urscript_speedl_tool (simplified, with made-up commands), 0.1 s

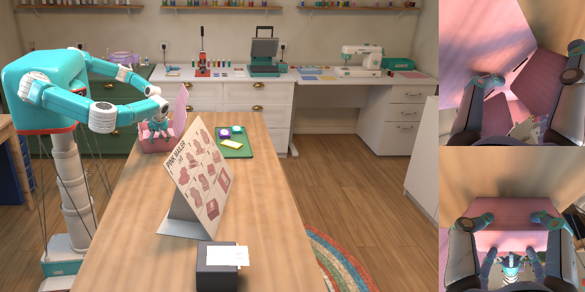R -279 688 1548, -12 87 48, -83 -35 43, 79, tips 0 -46 123, 47 0 123, 0 46 123, -47 0 123. L -326 746 1755, 15 77 -62, 98 -1 22, 126, tips 0 96 107, 23 0 121, 0 -99 106, -85 0 117. Base. Camera 773, 0 43 90, 100 -1 0

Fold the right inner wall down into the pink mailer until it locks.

right: speedl(in_tool([-0.003, -0.001, -0.003, 0.00, 0.00, 0.00]), a=5)
right: rq_move(96)
right: set_thumb([0.000, 0.000, 0.000])
right: set_index([0.000, 0.000, 0.000])
right: set_middle([0.000, 0.000, 0.000])
right: set_ring([0.000, 0.000, 0.000])
left: speedl(in_tool([0.000, 0.000, 0.000, 0.00, 0.00, 0.00]), a=5)
left: rq_move(0)
left: set_thumb([0.000, 0.000, 0.000])
left: set_index([0.020, 0.000, 0.001])
left: set_middle([0.000, 0.000, 0.000])
left: set_ring([0.000, 0.000, 0.000])
set_base([0.000, 0.000, 0.00])
